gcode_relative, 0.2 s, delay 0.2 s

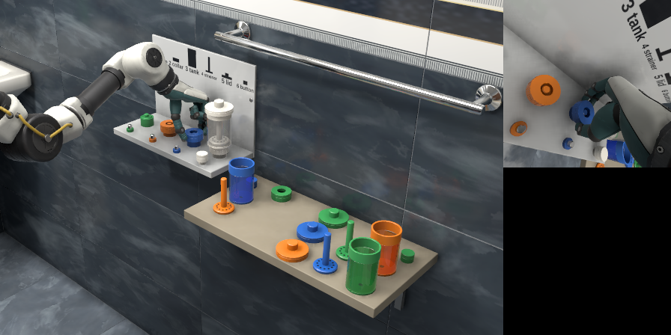R 558 -426 92, -10 -23 -97, 92 -39 0, 39, tips 15 19 124, 24 73 125, 6 74 125, -10 40 59, -21 40 53. Base. Camera -695 -1192 760, 80 39 -46, 44 -90 2

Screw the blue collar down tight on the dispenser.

G91 G1 X0.0 Y0.2 Z0.3 A-0.5 B-0.3 C-3.9 S47.0
M100 (thumb) 0.6 -5.0 0.0
M100 (index) 0.3 4.3 -0.2
M100 (middle) 0.0 4.4 0.0
